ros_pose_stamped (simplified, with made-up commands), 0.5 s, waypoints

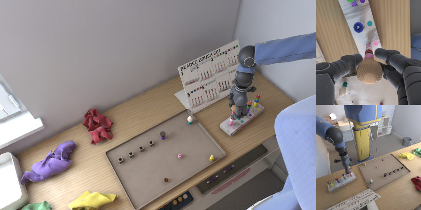R 540 -545 159, 0 0 -100, -91 41 0, 21, tips 0 -23 177, 15 21 178, -15 21 178. Base. Camera 133 215 1258, 50 -36 -79, -64 -77 -6
pose: {position: {x: 0.5396, y: -0.5447, z: 0.1588}, orientation: {x: 0.542, y: -0.840, z: 0.000, w: 0.001}}
gripper: {position: 0.0213}
thumb: {thumb_x: 0.0000, thumb_y: -0.0227, thumb_z: 0.1765}
index: {index_x: 0.0152, index_y: 0.0212, index_z: 0.1777}
middle: {middle_x: -0.0152, middle_y: 0.0209, middle_z: 0.1779}
base: {forward: 0.0000, left: 0.0000, turn_left: 0.000}

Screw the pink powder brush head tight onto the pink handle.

pose: {position: {x: 0.5402, y: -0.5420, z: 0.1587}, orientation: {x: 0.870, y: -0.493, z: -0.001, w: -0.001}}
gripper: {position: 0.0211}
thumb: {thumb_x: 0.0000, thumb_y: -0.0219, thumb_z: 0.1768}
index: {index_x: 0.0152, index_y: 0.0210, index_z: 0.1777}
middle: {middle_x: -0.0152, middle_y: 0.0202, middle_z: 0.1781}
